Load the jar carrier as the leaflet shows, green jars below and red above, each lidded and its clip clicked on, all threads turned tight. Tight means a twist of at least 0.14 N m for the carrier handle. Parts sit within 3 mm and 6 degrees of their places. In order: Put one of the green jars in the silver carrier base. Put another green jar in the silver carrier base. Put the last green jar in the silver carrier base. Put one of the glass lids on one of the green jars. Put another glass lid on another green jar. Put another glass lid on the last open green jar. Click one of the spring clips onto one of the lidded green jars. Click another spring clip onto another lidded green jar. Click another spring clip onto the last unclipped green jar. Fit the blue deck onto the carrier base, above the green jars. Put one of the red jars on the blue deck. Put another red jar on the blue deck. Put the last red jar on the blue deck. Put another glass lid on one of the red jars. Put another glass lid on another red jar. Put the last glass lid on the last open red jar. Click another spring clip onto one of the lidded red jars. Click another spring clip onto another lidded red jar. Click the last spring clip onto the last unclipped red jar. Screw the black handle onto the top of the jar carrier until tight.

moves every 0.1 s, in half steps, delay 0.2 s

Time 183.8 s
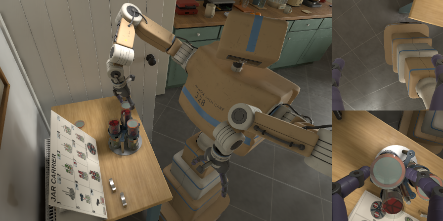C544 R469684438514598517577500436048t500468646i500532646e470592476 L555670342500600500438500579126t500575646i500426647e599584313

hold
hold
R500512500
R500524502
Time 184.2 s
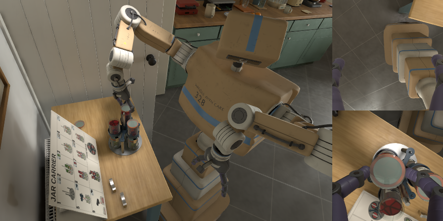C544 R469684438513598516577500436048t500468646i500532646e470592475 L555670342500600500438500579126t500575646i500426647e599584313

R500524502
R502516502
R504508501
hold
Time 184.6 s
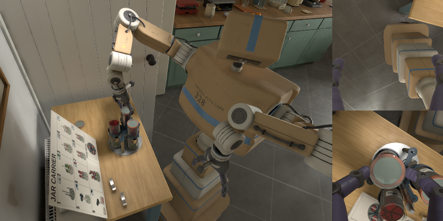C544 R469689438514598516577500436048t500468646i500532646e468595475 L555670342500600500438500579126t500575646i500426647e599584313

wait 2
Rt500509498i500487498
Rt500503499i500496499
Rt500499500i500501500
Rt500497500i500503500
Rt500495500i500505500
R502498502t500493500i500507500
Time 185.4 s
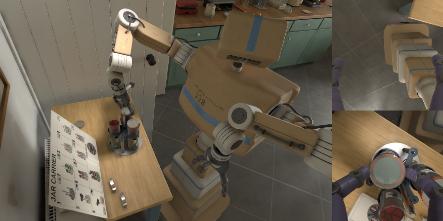C544 R469689438513598516577500436053t500465646i500534646e468596475 L555670342500600500438500579126t500575646i500426647e599584313

Rt500495500i500505500
hold
R502492500500498500500
R500472500500486498500
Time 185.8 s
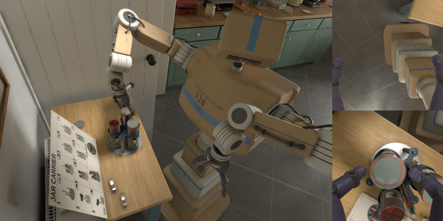C544 R469689438513598516577500436063t500459646i500540646e468596475 L555670342500600500438500579126t500575646i500426647e599584313

R498452500502472498500
R485448503504464499500
R473454505502462498500
R458472507502462498500
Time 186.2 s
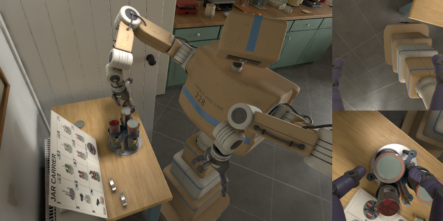C544 R467682438511597519587500450064t500459646i500540646e471591473 L555670342500600500438500579126t500575646i500426647e599584313

R448492509504462501500
R445506510504464501500
R445514510504462501500e501504470
R449518511502462500500e501506472
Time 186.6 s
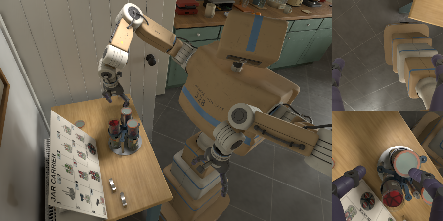C544 R456679440507597524597499476064t500459646i500540646e472589469 L555670342500600500438500579126t500575646i500426647e599584313

R449520511502462502500e496512475
R450522509504464503500e491524482
R450520509504464503500e487530483
R450522509502462502500e486532489
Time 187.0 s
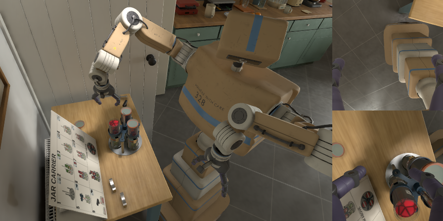C544 R442685442499596527600499508064t500459646i500540646e471591464 L555670342500600500438500579126t500575646i500426647e599584313

R449522511502462502500e487530492
R451522512504462503500e487532494
R452520510504462503500e487534494
R450522509501462504500e486534499
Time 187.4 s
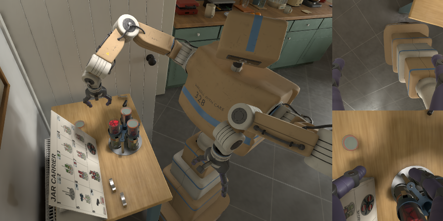C544 R431690444491596528593499536064t500459646i500540646e468598463 L555670342500600500438500579126t500575646i500426647e599584313

R452524510501462504500e487534506
R454524510501464504500e485540505
R454528510502464502500e487542506
R454532510502462502500e488540508
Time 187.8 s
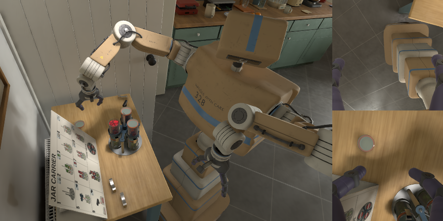C544 R421695446483595526582499557064t500459646i500540646e465605464 L555670342500600500438500579126t500575646i500426647e599584313

R458534509501462504500e488542510
R462536509501462504500e489542516
R464540508501462504500e489548514
R468544508501462504500e491548517
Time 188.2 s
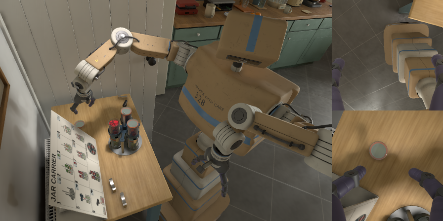C544 R410703447475594521563499578064t500459646i500540646e463614467 L555670342500600500438500579126t500575646i500426647e599584313

R474548508501464504500e493546519
R481550505499462504500e494544523
R485552505499462504500e497544526
R491552504499464506500e496540524
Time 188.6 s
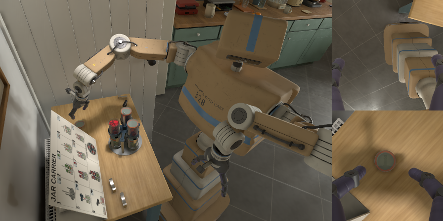C544 R403715449468594513536499593064t500459646i500540646e461623472 L555670342500600500438500579126t500575646i500426647e599584313

R495548503499468506500e500538524
R500528500499480504500
hold
R504496499498498500500
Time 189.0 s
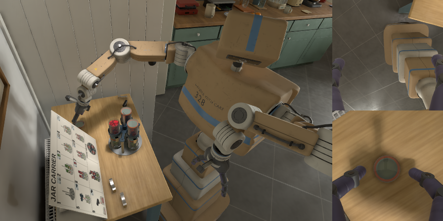C544 R401724449463593507518499598064t500459646i500540646e461630476 L555670342500600500438500579126t500575646i500426647e599584313

hold
hold
R502516500
R502534500
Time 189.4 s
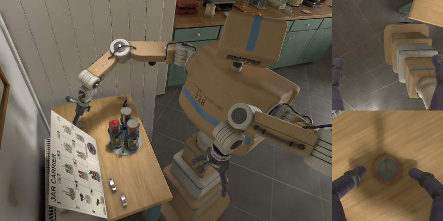C544 R401724449464593506517500598064t500459646i500540646e461630477 L555670342500600500438500579126t500575646i500426647e599584313

R504534501
R504526501
R504520501
R504514501
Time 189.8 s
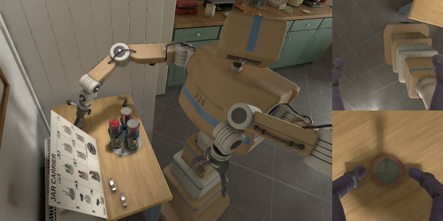C544 R401732449464593506517500598064t500459646i500540646e462635475 L555670342500600500438500579126t500575646i500426647e599584313

hold
hold
R502496500
hold
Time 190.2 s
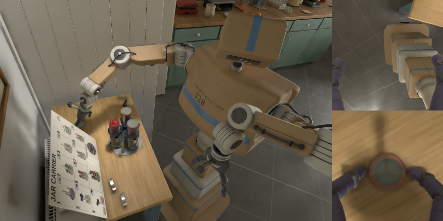C544 R401734449464593506517500598064t500459646i500540646e462637474 L555670342500600500438500579126t500575646i500426647e599584313

hold
Rt500505500i500495500
hold
Rt500505500
Rt500505500i500495500
Rt500505500i500495500
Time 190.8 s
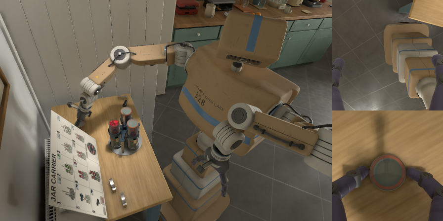C544 R401734449464593506517500598055t500464646i500536646e462637474 L555670342500600500438500579126t500575646i500426647e599584313

Rt500505500i500495500
Rt500501500i500498500
Rt500505499i500491499
Rt500509498i500485497
Rt500511497i500482496
R504492501t500512497i500482496
R506468499
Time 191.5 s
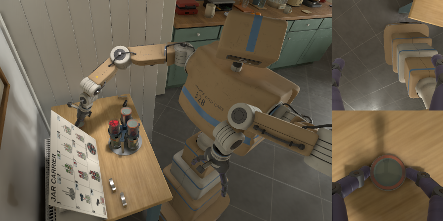C544 R401734449464593506517500598048t500468646i500533646e462637474 L555670342500600500438500579126t500575646i500426647e599584313

R513438496
R526418489
R540408481
R554408473
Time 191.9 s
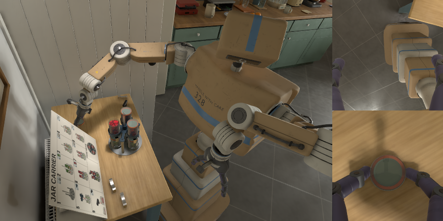C544 R404723448463593506517500598048t500468646i500533646e461630478 L555670342500600500438500579126t500575646i500426647e599584313

R565416467502500500500
R574424462
R578430459e504456478
R581434458e508442467
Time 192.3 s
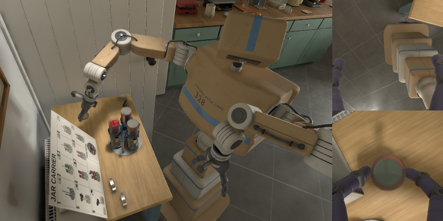C544 R419704440462592506517501599048t500468646i500533646e462619482 L555670342500600500438500579126t500575646i500426647e599584313

R581434458e514430458
R582434460e519428453
R582436460e525426450
R580436460e536420446
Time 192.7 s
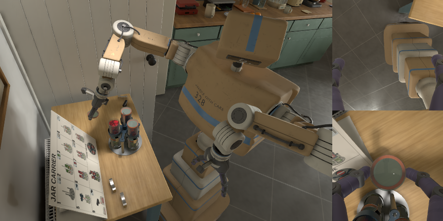C544 R433692432462592506517501599048t500468646i500533646e464605475 L555670342500600500438500579126t500575646i500426647e599584313

R580438460e542424445
R583452458e545434443
R578472461e539456444
R556504473
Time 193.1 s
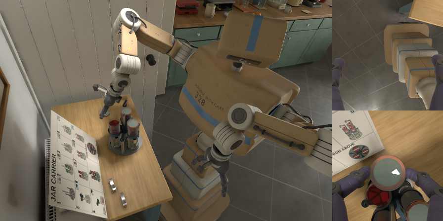C544 R450680423462592506517501599048t500468646i500533646e473589465 L555670342500600500438500579126t500575646i500426647e599584313

R529530485
R511526496
hold
R504498503
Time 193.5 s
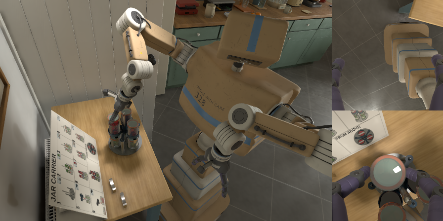C544 R458684419463593507517500598048t500468646i500533646e475589457 L555670342500600500438500579126t500575646i500426647e599584313

hold
hold
hold
R502498502
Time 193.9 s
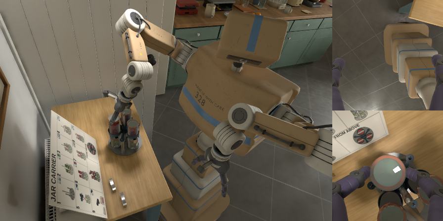C544 R458684419463593507517500598048t500468646i500533646e475589457 L555670342500600500438500579126t500575646i500426647e599584313

hold
R502498502
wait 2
R500510502
R498520502
R500518500
R502510500
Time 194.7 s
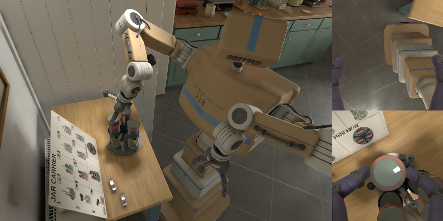C544 R457686419463593507517500598048t500468646i500533646e474591457 L555670342500600500438500579126t500575646i500426647e599584313

R502508502
R502510502
hold
hold
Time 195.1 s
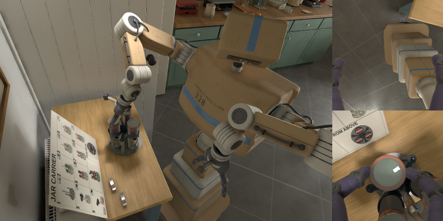C544 R457689419463593507517500599048t500468646i500533646e473593456 L555670342500600500438500579126t500575646i500426647e599584313

hold
Rt500506499i500491498 Lt500488500i500512500
Rt500501500i500499500
Rt500498500i500502500 Lt500489500i500511500
Rt500496500i500504500 Lt500493499i500510499
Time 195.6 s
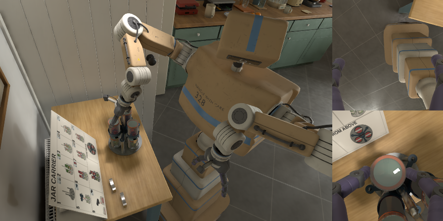C544 R457690419463593507517500599049t500468646i500533646e473593456 L555670342500600500438500579113t500565647i500436647e599584313

Rt500492500i500507500 Lt500494500i500511500
Lt500495500i500511500
Ri500504500 Lt500494500i500512500
Rt500499500i500501500 Lt500493500i500510500
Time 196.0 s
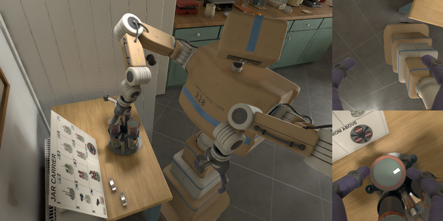C544 R457690419463593507517500598062t500461646i500539647e473593456 L555670342500600500438500579093t500557646i500448647e599584313

Lt500492500i500505500
Lt500492500i500503500
Lt500498500
Lt500496500i500515498
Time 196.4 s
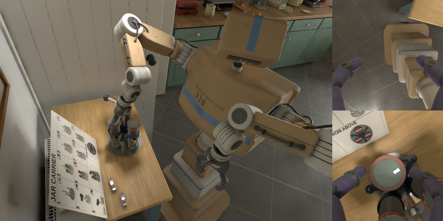C544 R457690419463593507517500598064t500459646i500540647e473593456 L555670342500600500438500579077t500549646i500456647e599584313

Lt500499500i500501500
Lt500497500
R506482501498500498500 L508502489500498500500t500498500
R508454501498500489500 L516510466500494500500
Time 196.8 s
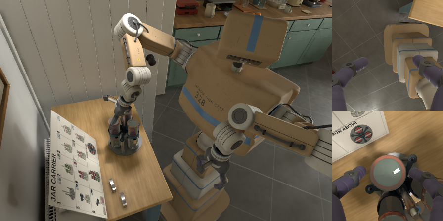C544 R457690419463593507517500598064t500459646i500540647e473593456 L555670342500600500438500579066t500545646i500462646e599584313

R522432502499500484500 L526524444500490500500
R546420502498500479500 L533538427500488500500
R571426501496500477500 L537546419500486500500
R589442502496500475500e517468528 L540550416498486500500
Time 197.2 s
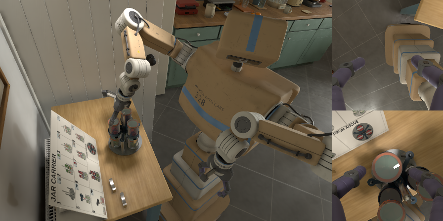C544 R461679419471596505517500599064t500459646i500540647e475586463 L559674333500600501434500575069t500544646i500458647e606589307

R599458502497500473500e515476519 L540552414498486502500
R599470502497500473500e510486514 L538552413498484502500
R589480504496500477500 L538552413498484500500
R570490505497500481500 L538550413498484500500e537534486
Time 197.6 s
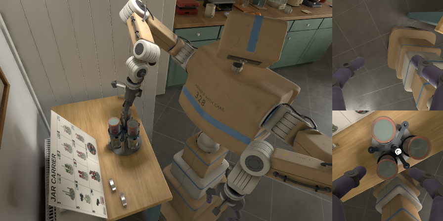C544 R480668419488599502517500599064t500459646i500540647e478580469 L567685314500600501427499568069t500544646i500458647e617600300

R546498504501500486500 L538548413498486502500
R522500502 L536548415496486501500
L535552417496484499500
L533552417498484500500
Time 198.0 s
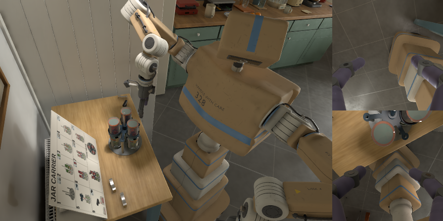C544 R493667419499600500517500599064t500459646i500540647e478580469 L575697295500600501419499559069t500544646i500458647e625608297

L530558424498486502500e506548491
L525568438498486502500e502556490
L520566459496488501500e491550494
L510558479496492501500e491544496
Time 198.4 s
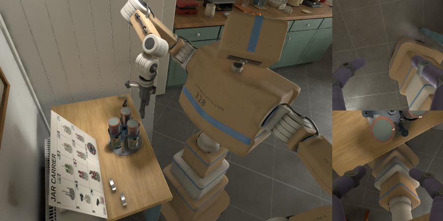C544 R493667419500600501517499599064t500459646i500540647e478580469 L583713276500600502412499548069t500544646i500458647e626618295

L501538494498494502500e492536499
L500516500e494516499
hold
L500496502
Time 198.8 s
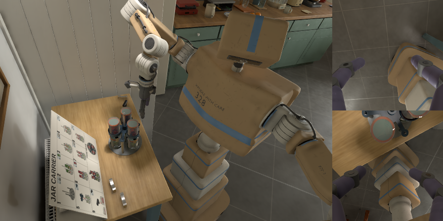C544 R493667419500600501517499599064t500459646i500540647e478580470 L584722273500600501410500544069t500544646i500458647e626625295

hold
hold
hold
R501498504 L498494502
hold
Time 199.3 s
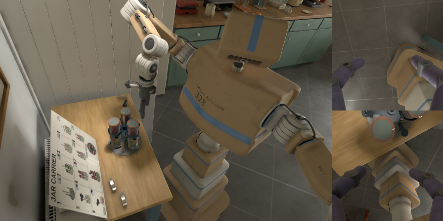C544 R493667419500600501517499599064t500459646i500540647e478580469 L584722273500600500410500544069t500544646i500458647e626624295

R501498504498500500500
hold
hold
B500500499
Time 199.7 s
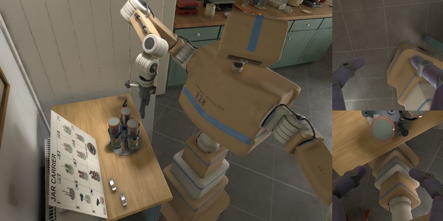C544 R493667419500600500517500599064t500459646i500540647e478580470 L584722273500600500410500544069t500544646i500458647e625624295

B496500490
B490500475
B484499459
B478498447
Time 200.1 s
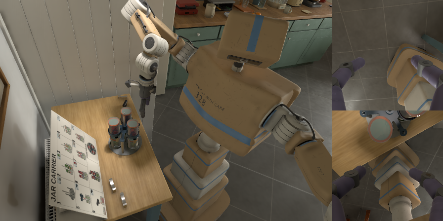C544 R494667423500600500520500598064t500459646i500540647e481580475 L580722274500600500412500547069t500544646i500458647e622624294

B475498439
B473499434
B474499435
B477499443
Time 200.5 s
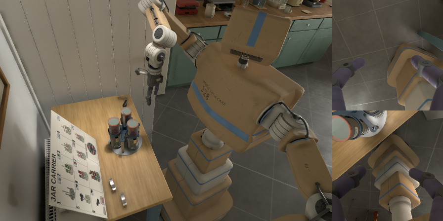C544 R505667449500600500539500592064t500459646i500540647e499580499 L559721285500600500423500564069t500544646i500458647e607624296

B482498454
B489499471
L498498502 B496499487
B503494487
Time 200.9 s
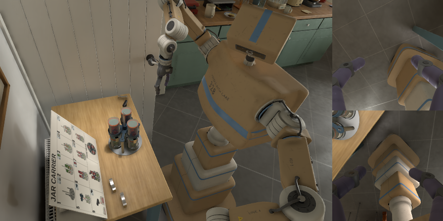C544 R513667462500600500550500587064t500459646i500540647e515580514 L548721293500600500431500572069t500544646i500458647e594624299

R500498500 B510485474
B516476459
B521470447
B524464437
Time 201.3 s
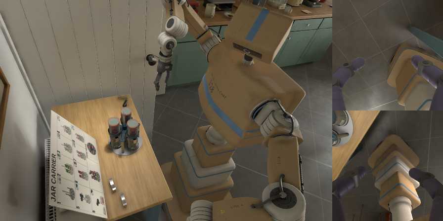C544 R509667475500600500558500581064t500459646i500540647e516581526 L527722304500600501438499579069t500543646i500458647e578624305

B525463434
B524464435
B520469445
B516476457
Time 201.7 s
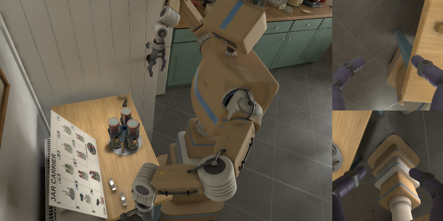C544 R503667504500600500572500569064t500459646i500540647e521580552 L488722333500600500454500589069t500543646i500458647e539624323

B511485473
hold
hold
hold
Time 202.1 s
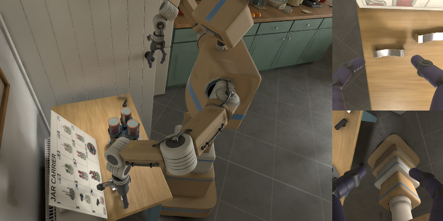C544 R503667515500600500577500564064t500459646i500540647e524580563 L476721345500600500460500592069t500543646i500458647e522624334

hold
hold
hold
hold
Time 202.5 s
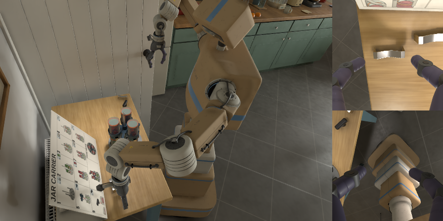C544 R503667514500600500577500564064t500459646i500540647e524580563 L476722344500600500460500592069t500543646i500458647e522624334

hold
L506516503
L509536506
L508536503
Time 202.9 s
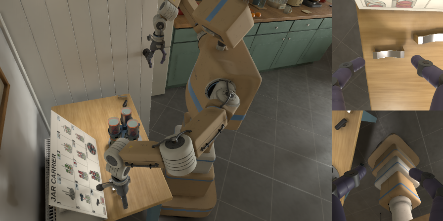C544 R503667514500600500577500564064t500459646i500540647e524580563 L477723344500600500460500592069t500543646i500458647e522625334

L504528503
L502520502
L504514503
L502504502
